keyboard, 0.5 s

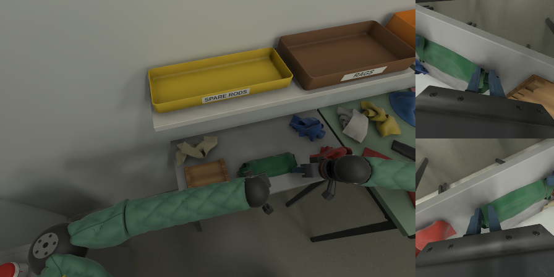R 334 726 297, -36 86 35, -93 -31 -19, 16. L 151 727 259, 17 87 47, -93 30 -21, 20. Base. Camera 748, -2 85 52, 100 3 0

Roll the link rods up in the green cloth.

R> d6 r22 s5 k3 e2 j1 z6 L> a4 r22 s7 k3 q2 l2 z5
